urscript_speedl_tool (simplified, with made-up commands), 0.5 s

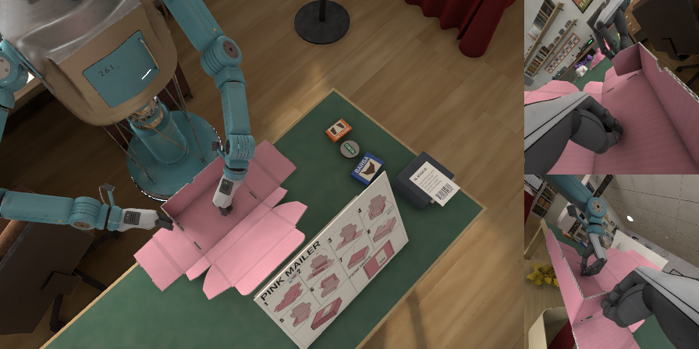R -365 1085 296, 42 91 2, 90 -41 -16, 0, tips 13 42 122, 22 48 125, 4 50 125. L -203 1133 362, -2 100 -6, 42 6 91, 0, tips 13 -41 122, 23 -48 125, 4 -49 125. Base. Camera 1949, -8 92 37, 100 9 0

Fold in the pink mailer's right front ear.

right: speedl(in_tool([0.021, -0.022, -0.010, 0.06, -0.19, -0.02]), a=5)
right: rq_move(255)
right: set_thumb([0.000, 0.000, 0.000])
right: set_index([0.000, 0.000, 0.000])
right: set_middle([0.000, 0.000, 0.000])
left: speedl(in_tool([0.000, 0.000, 0.000, 0.00, 0.00, 0.00]), a=5)
left: rq_move(255)
left: set_thumb([0.000, 0.000, 0.000])
left: set_index([0.000, 0.000, 0.000])
left: set_middle([0.000, 0.000, 0.000])
set_base([0.000, 0.000, 0.000])
